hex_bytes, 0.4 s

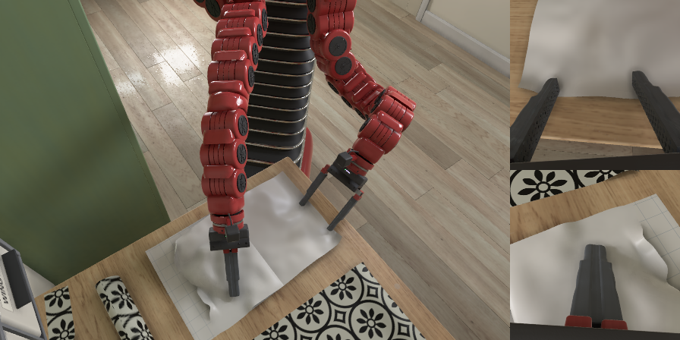R -42 779 231, 8 69 -72, -99 -1 -11, 0. L 155 780 415, -54 68 -49, -67 0 74, 80. Camera 1595, 0 82 57, 100 0 0

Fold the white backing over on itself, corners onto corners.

8309038977E8859819FFF7FB8007F37FE800802000
